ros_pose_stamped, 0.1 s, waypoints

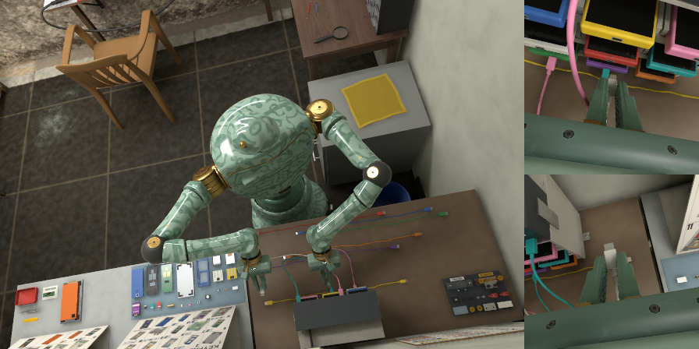R 485 -267 215, 60 -23 -77, -36 -93 0, 14. L 572 -49 104, 60 -24 -76, -36 -93 0, 11. Base. Camera 727 -106 1577, -41 3 -91, 48 86 -18
right_pose: {position: {x: 0.4850, y: -0.2669, z: 0.2154}, orientation: {x: 0.925, y: -0.173, z: 0.334, w: 0.060}}
right_gripper: {position: 0.0138}
left_pose: {position: {x: 0.5720, y: -0.0488, z: 0.1043}, orientation: {x: 0.923, y: -0.173, z: 0.337, w: 0.065}}
left_gripper: {position: 0.0108}
base: {forward: 0.0000, left: 0.0000, turn_left: 0.000}

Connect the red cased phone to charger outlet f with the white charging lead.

right_pose: {position: {x: 0.4850, y: -0.2670, z: 0.2153}, orientation: {x: 0.923, y: -0.179, z: 0.335, w: 0.062}}
right_gripper: {position: 0.0000}
left_pose: {position: {x: 0.5719, y: -0.0496, z: 0.0964}, orientation: {x: 0.923, y: -0.172, z: 0.338, w: 0.065}}
left_gripper: {position: 0.0000}
base: {forward: 0.0002, left: 0.0000, turn_left: 0.000}
